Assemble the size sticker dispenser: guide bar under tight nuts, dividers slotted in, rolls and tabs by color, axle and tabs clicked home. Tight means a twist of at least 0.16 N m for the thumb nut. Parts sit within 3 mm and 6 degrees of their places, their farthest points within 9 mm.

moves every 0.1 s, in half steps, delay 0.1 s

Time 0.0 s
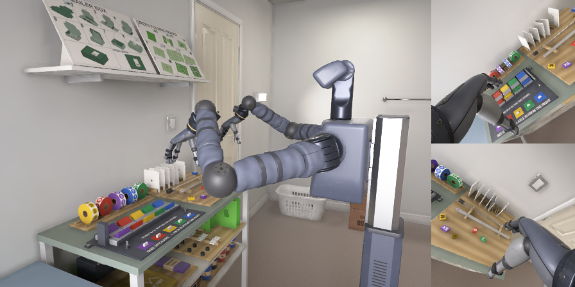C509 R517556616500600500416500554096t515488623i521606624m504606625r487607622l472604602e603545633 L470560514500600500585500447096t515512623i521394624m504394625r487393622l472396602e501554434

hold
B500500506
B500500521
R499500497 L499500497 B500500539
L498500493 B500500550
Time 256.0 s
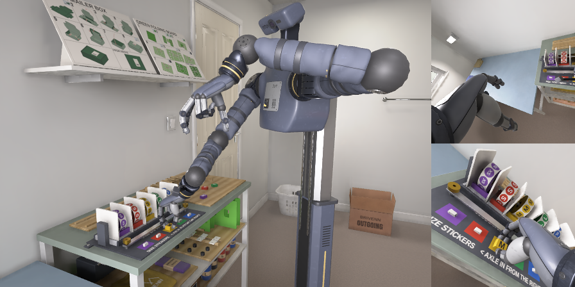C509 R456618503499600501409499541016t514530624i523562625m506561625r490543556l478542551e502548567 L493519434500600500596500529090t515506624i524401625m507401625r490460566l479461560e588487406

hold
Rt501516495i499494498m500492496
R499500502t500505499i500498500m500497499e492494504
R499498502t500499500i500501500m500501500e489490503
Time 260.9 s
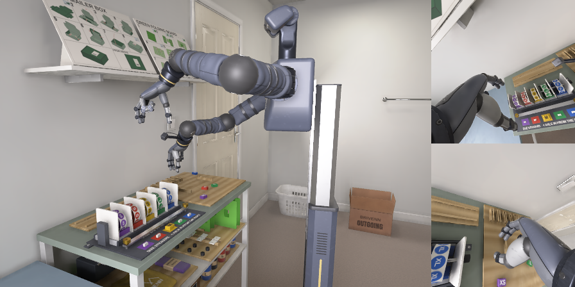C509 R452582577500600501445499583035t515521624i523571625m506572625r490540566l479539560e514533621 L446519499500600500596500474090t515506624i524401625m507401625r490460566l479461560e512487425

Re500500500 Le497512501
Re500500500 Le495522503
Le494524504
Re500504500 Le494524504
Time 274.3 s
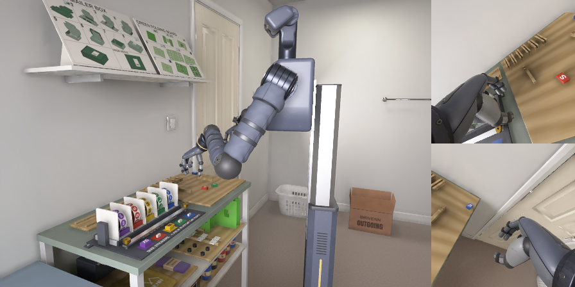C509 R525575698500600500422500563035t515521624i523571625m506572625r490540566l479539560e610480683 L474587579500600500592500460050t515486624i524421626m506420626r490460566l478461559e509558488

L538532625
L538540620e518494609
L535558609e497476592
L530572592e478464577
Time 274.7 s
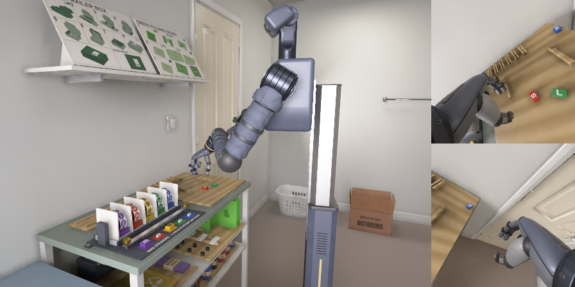C509 R525575698500600500422500563035t515521624i523571625m506572625r490540566l479539560e610480683 L482595606500600500591500460050t515486624i524421626m506420626r490460566l478461559e512558513

L517572556e474466552
L506560525e478474528
L501540504e484484511
L501518498e486490504
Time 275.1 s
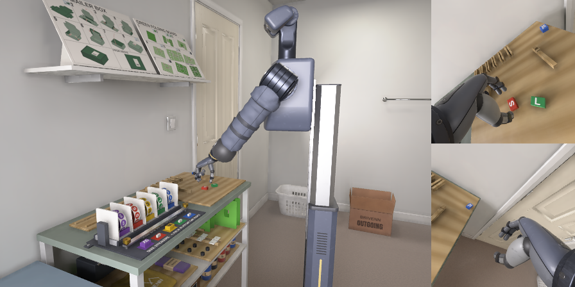C509 R525575698500600500422501563035t515521624i523571625m506572625r490540566l479539560e610480683 L486609617499600500591501460050t515486624i524421626m506420626r490459566l478461559e508551526

L499506497e487492500
L498502499e489492501
hold
hold
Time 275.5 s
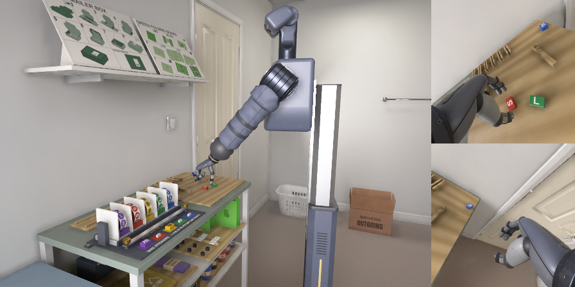C509 R525575698500600500422500563035t515521624i523571625m506572625r490540566l479539560e610480683 L485610617499600500591501460050t515486624i524421626m506420626r490460566l478461559e505549526

L501500498
hold
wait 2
L502514501499500497500t500494500i500505500m500506500
L502526501
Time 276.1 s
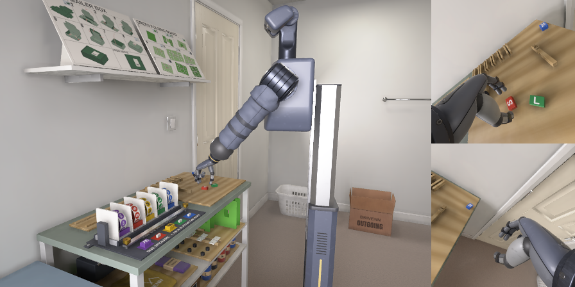C509 R525575698500600500422500563035t515521624i523571625m506572625r490540566l479539560e610480683 L485610617499600500592501460050t515486624i524421626m506420626r490460566l478461559e505549526

L502528501t500495500i500506500m500506500
L501524498t500496500i500506500m500506500
L501516498t500496500i500506500m500506500
L500508500t500496500i500506500m500506500
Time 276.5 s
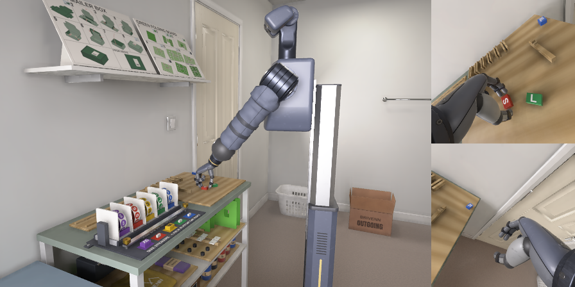C509 R525575698500600500422500563035t515521624i523571625m506572625r490540566l479539560e610480683 L486616617501600500592499460037t515480624i524428626m506428626r490460566l478461559e507550527

Lt500496500i500506500m500506500
Lt500495500i500506500m500506500
Lt500495499i499502499m500502499
Lt501486496i499505498m500505497r500500498l501499498
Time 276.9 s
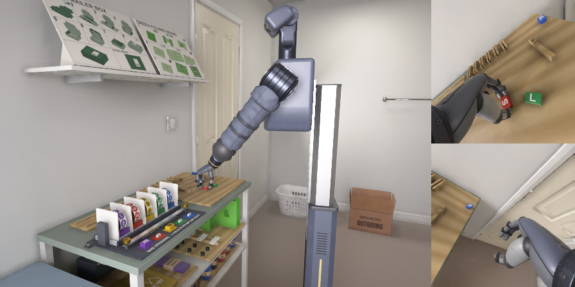C509 R525575698500600500422500563035t515521624i523571625m506572625r490540566l479539560e610480683 L486617617501600500591499460028t515477625i524434626m506434626r490460566l478461559e508551527

L501498498t502478494i498508497m500508496r500500497
L501478498t502478494i499510497m500510496r500500497l501499497
L498456493500502500500i499512497m499511496r500500497
L490430473500510500500r500500497l500500498e457484458
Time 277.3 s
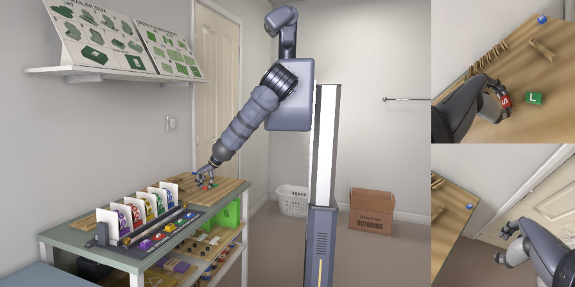C509 R525575698500600500422501563035t515521624i523571625m506572625r490540566l479539560e610480683 L486615617501600500592499460026t515475624i524434625m507434625r490459563l479460557e507551527

L482414446500518500500r500500497l500500498e439478429
L476418420500528500500i498511497r500500497l500500498e436474401
L472436402500534500500e441470381
L470454395498538499500r500499497l500499498
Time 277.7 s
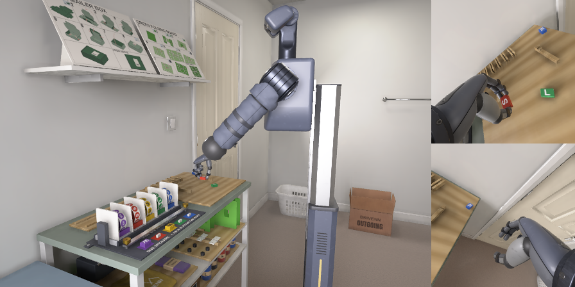C509 R525575698500600500422501563035t515521624i523571625m506572625r490540566l479539560e610480683 L483599607500600500586500449026t515475624i524434625m506434625r490460560l479460554e496547513

L470466395498540499500
R500500500 L470476395501540498500
L470482395501538498500r500499499l500499498e481444375
L470488395500538500500e489436382
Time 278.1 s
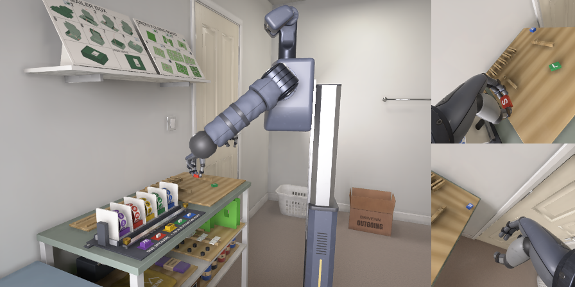C509 R525575698500600500422501563035t515521624i523571625m506572625r490540566l479539560e610480683 L476591584500600500568500426026t515475624i524434625m506434625r490459557l478459552e488538485

L470492395500538500500
L470494393499538497500t501478494r500499499
L470498395499538497500
L470500395500538500500
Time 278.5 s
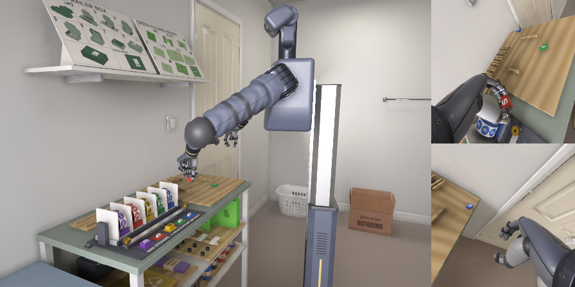C509 R525575698500600500422500563035t515521624i523571625m506572625r490540566l479539560e610480683 L470589562500600499544500410026t515475624i524434625m506434625r490458556l478458551e488524461

L470502395500538500500
L469502397498538499500
L469504399498536499500
L470508399501538498500
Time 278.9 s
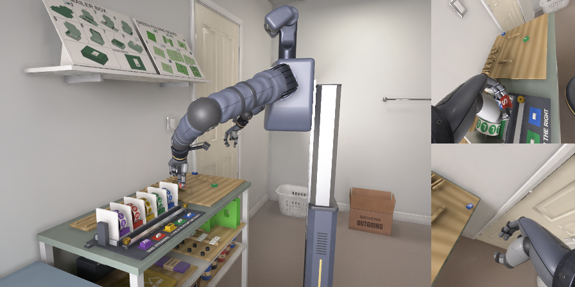C509 R525575698500600500422500563035t515521624i523571625m506572625r490540566l479539560e610480683 L463589539499600499518499402026t515475624i524434625m506434625r490457556l478458550e491510447

L471512397501540498500
L471516397500540500500
L471520397500540500500
L471530397500540500500e504508499
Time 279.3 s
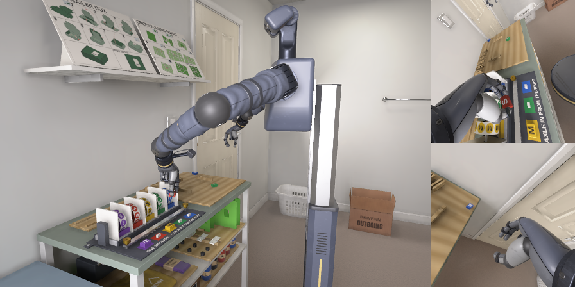C509 R525575698500600500422500563035t515521624i523571625m506572625r490540566l479539560e610480683 L458591520500600499494499400026t515475624i524434625m506434625r490457556l478458550e497509439

L470540399500538500500
L472558408500534500500
L476574420500530500500
L485572444498522499500
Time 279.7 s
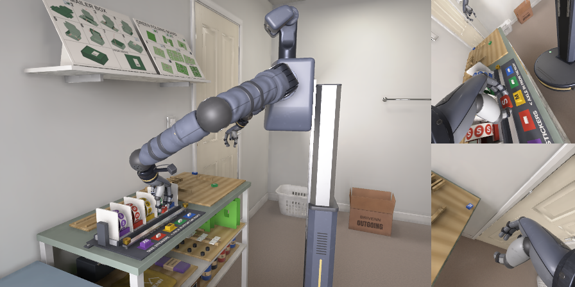C509 R525575698500600500422500562035t515521624i523571625m506572625r490540566l479539560e610480683 L451598498500600500467500406026t515475624i524434625m506434625r490457556l478458550e497513441

L493560470497512501500
L497538491
L499518497
hold
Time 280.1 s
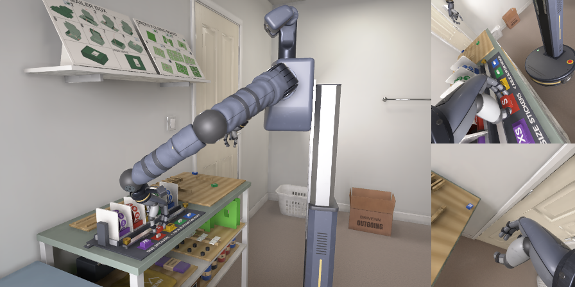C509 R525575698500600500422501563035t515521624i523571625m506572625r490540566l479539560e610480683 L448613488500600500454500411026t515475624i524434625m506434625r490457556l478458550e495520448

L500502500
L500502500500500500500
hold
hold
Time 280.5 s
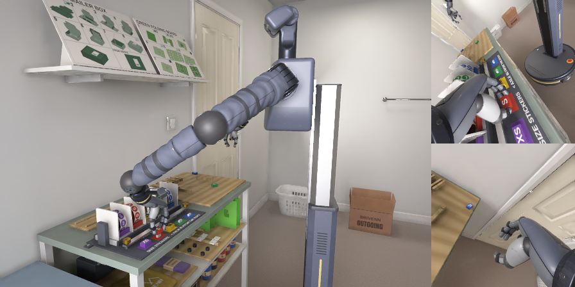C509 R525575698500600500422500563035t515521624i523571625m506572625r490540566l479539560e610480683 L449614488500600500454499411026t515475624i524434625m506434625r490457556l478458550e495521448

hold
L499502504500502500500
L496508505503502499500
L496510505
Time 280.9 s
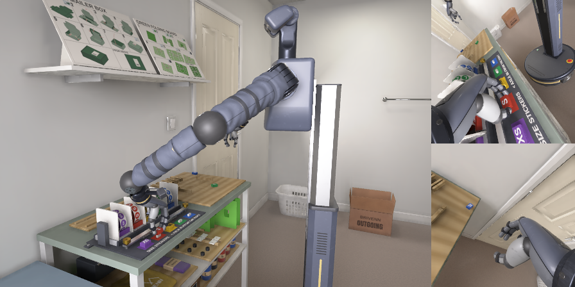C509 R525575698500600500422500563035t515521624i523571625m506572625r490540566l479539560e610480683 L448614488500600500454500411026t515475624i524434625m506434625r490457556l478458550e495521449

L502510501
L507508498
L510506495
L505508497
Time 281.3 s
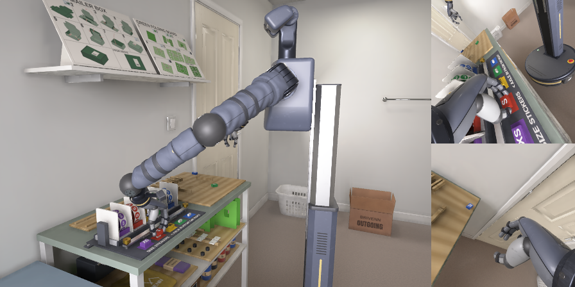C509 R525575698500600500422500563035t515521624i523571625m506572625r490540566l479539560e610480683 L449616488500600501454501411026t515475624i524434625m506434625r490457556l478458550e494523450

L497510501
L497508501t504478494
hold
hold
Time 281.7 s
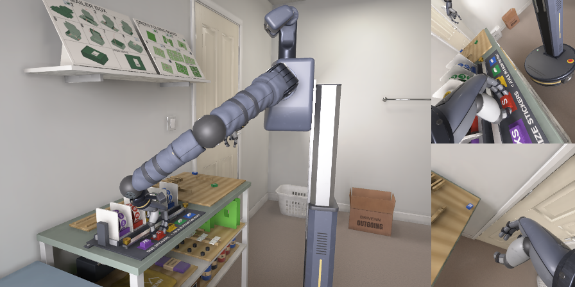C509 R525575698500600500422500563035t515521624i523571625m506572625r490540566l479539560e610480683 L448618488500600501454501411026t515475624i524434625m506434625r490457556l478458550e494524451

Lt502483496i499508498m500507498
L500498500t500494499i500503499m500502499
Lt500501500i500499500m500499500
L500496500t500502500i500498500m500498500e494490498
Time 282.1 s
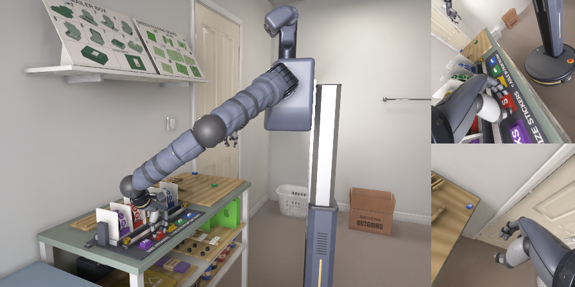C509 R525575698500600500422500563035t515521624i523571625m506572625r490540566l479539560e610480683 L449617488500600501454501411028t515476625i524434626m506434625r490457556l478458550e494524451

L500490500t500503500i500497500m500497500e496486494
L500482500t500503500i500496500m500496500
L500474500t500507500i500491500m500491500r500500503l500502504
L501468498t500504500r500501504l500501503
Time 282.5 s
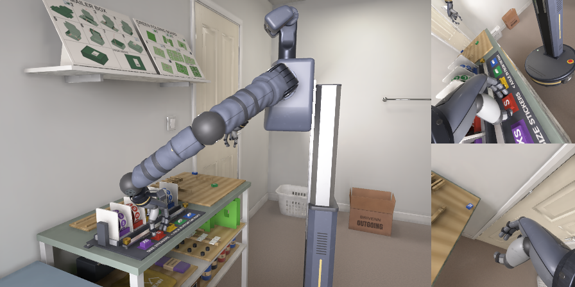C509 R525575698500600500422501563035t515521624i523571625m506572625r490540566l479539560e610480683 L449615489500600501454501411035t515480625i524429626m506430626r490457556l478458551e494521450

L500478500r500502507l501502505
Lr500501504
Lr499499503l500500502
Lr500500502l500500502
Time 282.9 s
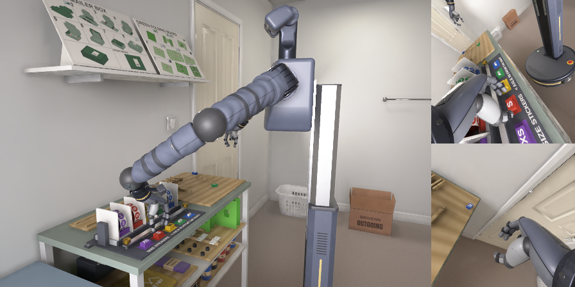C509 R525575698500600500422500563035t515521624i523571625m506572625r490540566l479539560e610480683 L449611488500600501454501411045t515483625i524423626m506423626r490459563l479461556e494519447

L500496500t500499500i500501500m500501500r500501503l500500503
L504480508t500494499i500503499m500503499
L508464522500496500500t500498500i500502500m500502500
L519456555500488500500t500494499i499503499m500503499
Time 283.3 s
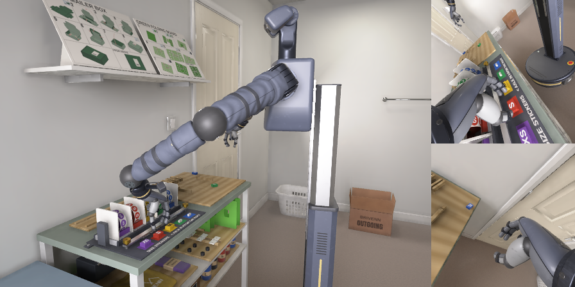C509 R525575698500600500422500563035t515521624i523571625m506572625r490540566l479539560e610480683 L449608490500600501454501411040t515480624i524425625m506425625r490460566l478461559e495518446

L531454589500482500500t500501500i500501500m501500500
L540462613500478500500e499480491
L543474622500476500500i500499501e490488505
L545486625500476500500e481498519
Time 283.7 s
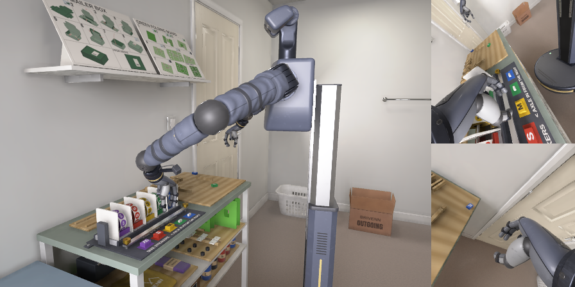C509 R525575698500600500422500563035t515521624i523571625m506572625r490540566l479539560e610480683 L456600509500600500467500406039t515480624i524426625m507426625r490460566l478461559e496513443

L544492627500476500500e475504530
L545496625500474500500e470508540
L546498627503474499500e461504552
L547502625503474499500e456506568
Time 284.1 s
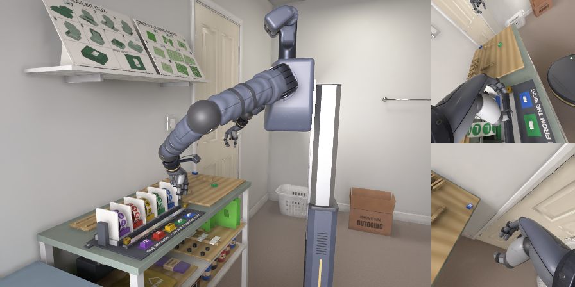C509 R525575698500600500422500563035t515521624i523571625m506572625r490540566l479539560e610480683 L464598533500600499482499402040t515481624i523425626m507425625r490460566l478460559e491514449

L546502627500474500500e462518576
L546506627500474500500
L547508625500472500500
L543510624500472500500
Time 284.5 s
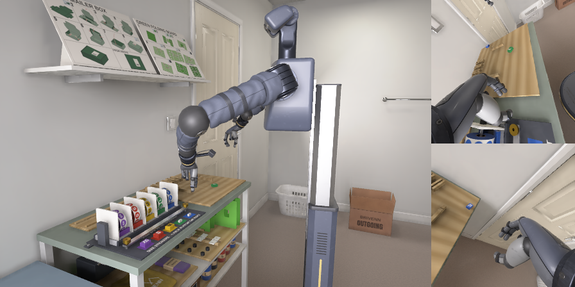C509 R525575698500600500422500563035t515521624i523571625m506572625r490540566l479539560e610480683 L475599564500600500502500400040t515481624i523425626m507425625r490460566l478460559e483518465

L543510624502474501500
L543514624502474501500
L543516624499472502500
L543518624499472502500e533556621
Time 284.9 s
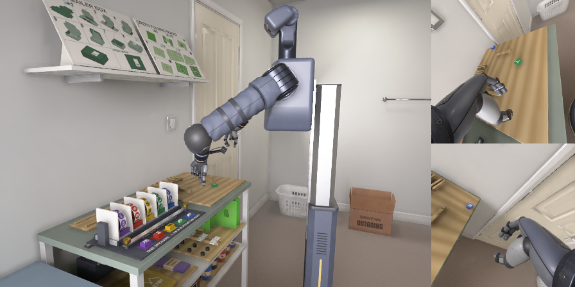C509 R525575698500600500422500563035t515521624i523571625m506572625r490540566l479539560e610480683 L484601588501600500519500402040t515481624i523425626m507425625r490460566l478460559e484533486

L541520623499474502500
L540522619500476500500
L539524610500476500500
L531524584499482502500
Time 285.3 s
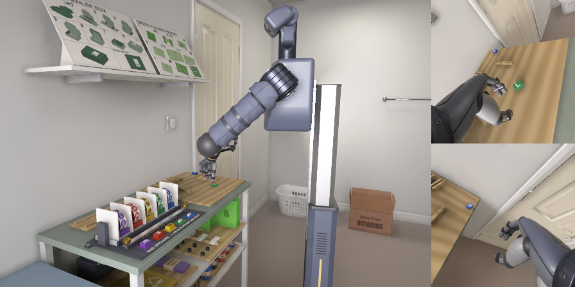C509 R525575698500600500422501563035t515521624i523571625m506572625r490540566l479539560e610480683 L494606618501600500539500408040t515481624i523425626m507425625r490460566l478460559e493544512

L519520555499488502500
L508516528500492500500
L501510511
hold
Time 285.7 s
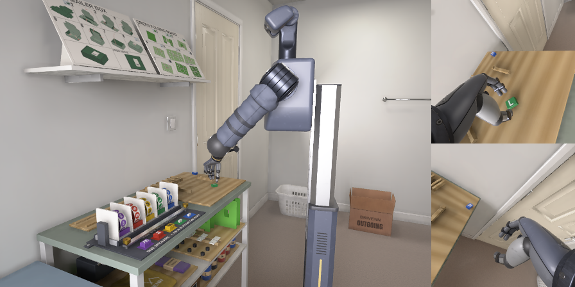C509 R525575698500600500422500563035t515521624i523571625m506572625r490540566l479539560e610480683 L498610629500600500547500411040t515481624i523425626m507425625r490460566l478460559e502547527

hold
L501502498
hold
hold
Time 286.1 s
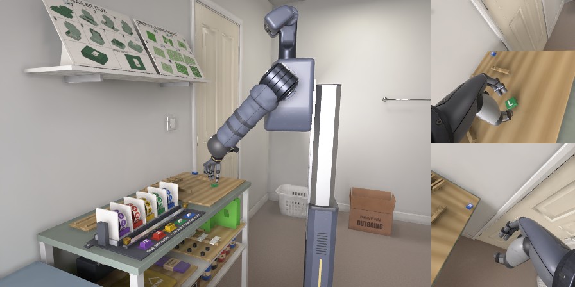C509 R525575698500600500422500563035t515521624i523571625m506572625r490540566l479539560e610480683 L498610629500600500547500411040t515481624i523425626m507425625r490460566l478460559e503547528

hold
L503514499t500496500i500505499m499504500
L504526499499498502500t500495500i500506499e508504507
L504528499i500505500m500505500
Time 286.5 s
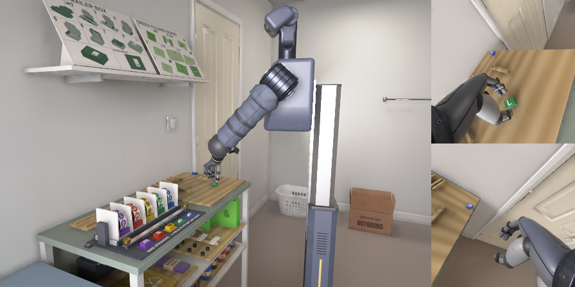C509 R525575698500600500422500563035t515521624i523571625m506572625r490540566l479539560e610480683 L498612629500600500547500412036t515479624i523428625m506428625r490460566l478460559e503547528

L500524500t500496500i500504500m500504500
L500516500i500504500m500504500
L500508500t500497500i500505500m500504500
Lt500497500i500504500m500504500
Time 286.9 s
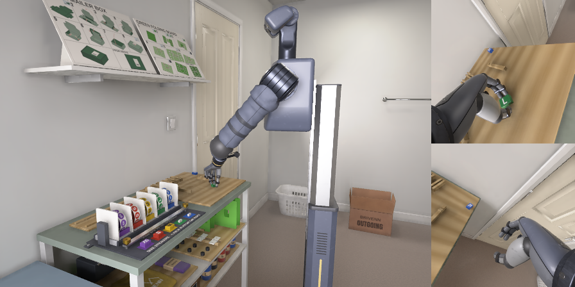C509 R525575698500600500422500563035t515521624i523571625m506572625r490540566l479539560e610480683 L499617629499600500547500412026t515474624i523434625m506433625r490460566l478460559e505548529

Lt500496500i500504500m500504500
Lt500496500i500504500m500504500
Lt500499500i500504500m500505500
L499498497t500496499i500501499m500501499
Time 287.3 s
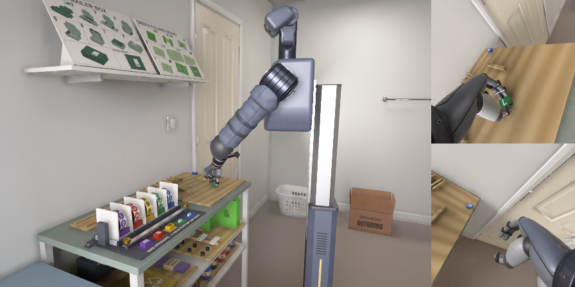C509 R525575698500600500422500563035t515521624i523571625m506572625r490540566l479539560e610480683 L499617629499600500547500412019t515472625i524438626m506437625r490460566l478460559e505548529

L497482495t501488497i499504498m500504498r500500498l501500499
L495462490500498500500t502479493i499507497m500507496r500500497l501500497
L489442465500494500500t502479493i499510497m499509496
L479436432500490500500m499510496r500500497l501500498e458492429
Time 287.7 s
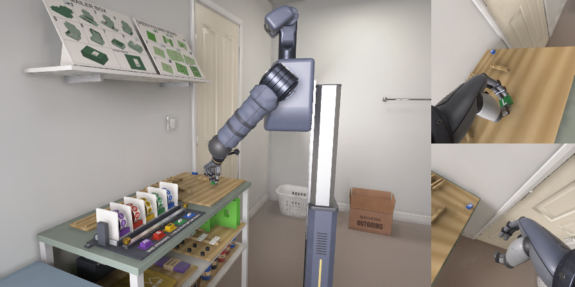C509 R525575698500600500422501563035t515521624i523571625m506572625r490540566l479539560e610480683 L498611627500600500548500412017t516469624i524438625m507438625r490460563l479460557e504548527

L470442406500486500500t501481494i498511497r500500497l500500498e457494408
L465454389500482500500l500500498e465496397
L464466382500482500500r500500497l500500498e476496391
L462474382499482497500e484492389
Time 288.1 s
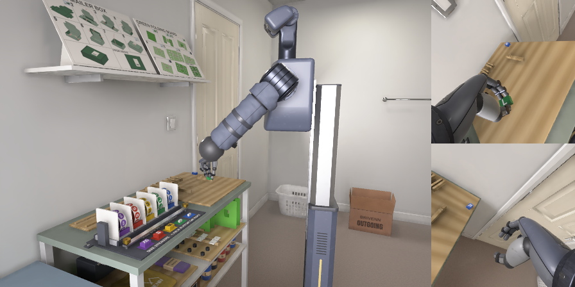C509 R525575698500600500422501562035t515521624i523571625m506572625r490540566l479539560e610480683 L491600607499600500558501418016t516470624i524439625m506438625r490460560l479460555e496547509

L462482380499482497500r500499497l500499498e491488389
L462488380498480499500e497484389
L462494380498480499500e507480391
L462496380500480500500r499499499l500499499e513476391
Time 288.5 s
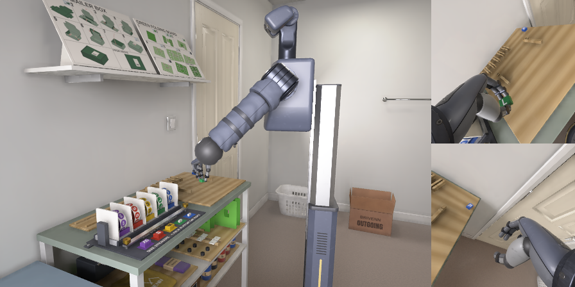C509 R525575698500600500422501562035t515521624i523571625m506572625r490540566l479539560e610480683 L484596584500600500567500426016t516470624i524439625m506438625r490459557l479460552e493544485

L462502380500482500500e519470393
L464506380498482499500e524466396
L462510380498482499500r500499499e531462403
L462516382500480500500e534460410
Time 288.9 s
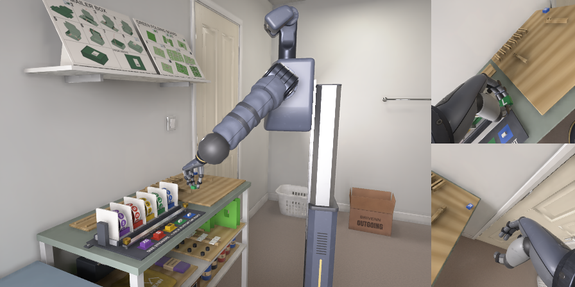C509 R525575698500600500422500562035t515521624i523571625m506572625r490540566l479539560e610480683 L475596555500600500578500438016t516470624i524439625m506438625r490458557l478459552e498538462

L464524382500480500500e536458419
L465532385500482500500
L468544394500484500500
L471552410498486499500
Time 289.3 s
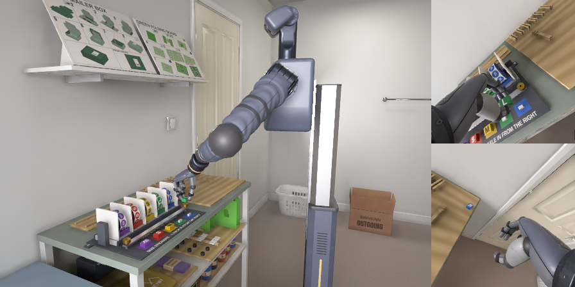C509 R525575698500600500422500563035t515521624i523571625m506572625r490540566l479539560e610480683 L467602530500600500586500449016t516470624i524439625m506438625r490458556l478459551e505529444

L481550439498490499500
L490544467
L496530488500498500500
L499514497
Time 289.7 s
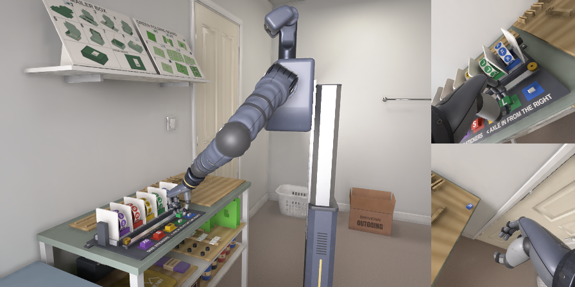C509 R525575698500600500422500563035t515521624i523571625m506572625r490540566l479539560e610480683 L464613518500600500589500454016t516470624i524439625m506438625r490458556l478459551e510528439

L500504500
hold
L499500502
hold
L500500500
hold
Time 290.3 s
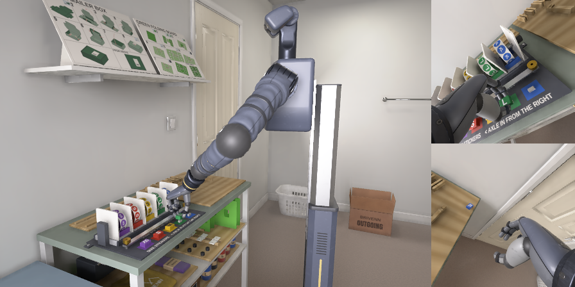C509 R525575698500600500422500563035t515521624i523571625m506572625r490540566l479539560e610480683 L464614518500600500589500455016t516470624i524439625m506438625r490458556l478459551e511529439

hold
L499506504500498500500
L496512505502496501500
L496512505502496501500
L500510500500498500500
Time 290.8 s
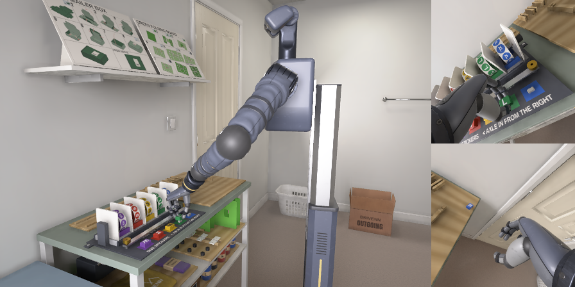C509 R525575698500600500422500563035t515521624i523571625m506572625r490540566l479539560e610480683 L463615519500600500590500456016t516470624i524439625m506438625r490458556l478459551e511530440

L507506498
L510506495
L506510496
L498512499
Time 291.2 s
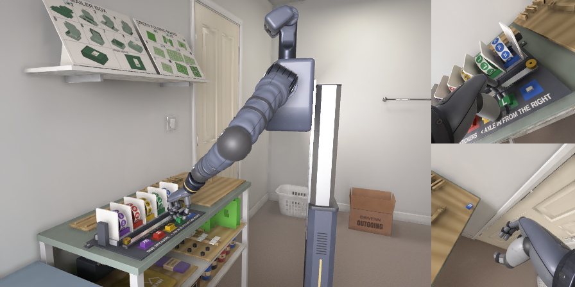C509 R525575698500600500422500563035t515521624i523571625m506572625r490540566l479539560e610480683 L464616519500600500590500457016t515469624i524438625m506438625r490458556l478459551e511531440

hold
hold
Li498511496m500508497r500499500l500500499
hold
Lt501485495i499508497m500506497
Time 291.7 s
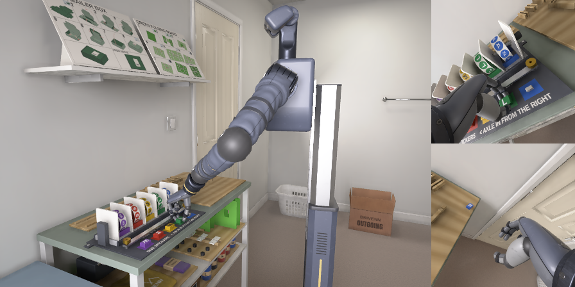C509 R525575698500600500422500563035t515521624i523571625m506572625r490540566l479539560e610480683 L464618519500600500590500457016t515470624i523439625m506438625r490457556l478458551e511532441

L500500500t500495499i500503499m500502499l500500501
Lt500501500i500499500m500499500r500501500
L500498500t500502500i500498500m500498500
L500496500t500503500i500497500m500497500
L500492500t500504500i500496500m500496500
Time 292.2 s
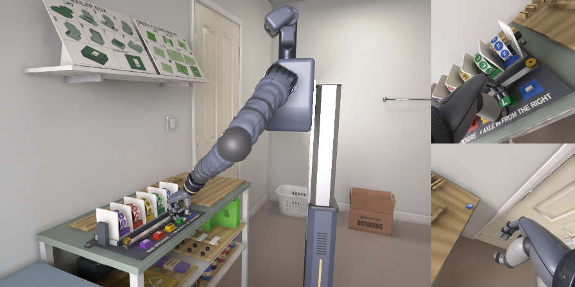C509 R525575698500600500422500563035t515521624i523571625m506572625r490540566l479539560e610480683 L464617519500600500590500457020t515472624i523437625m506437625r490458556l478458551e511532441

L500484500t500506500i500492500m500492500r500502503l501502502
L500474500r500502506l501501503e492482493
L500468500r500500505l501501506
L498478499r500500503l501501505
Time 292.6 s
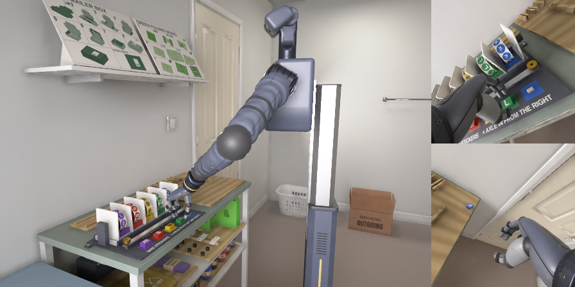C509 R525575698500600500422500563035t515521624i523571625m506572625r490540566l479539560e610480683 L464614519500600500590500456033t515477624i523429625m506429625r490460559l478460553e511530440

Lr500500502l500501504
Lr500500502l500500502
Lr500500502l500500501
R498502499t500496500i500505500m500505500 L500496500r500500502
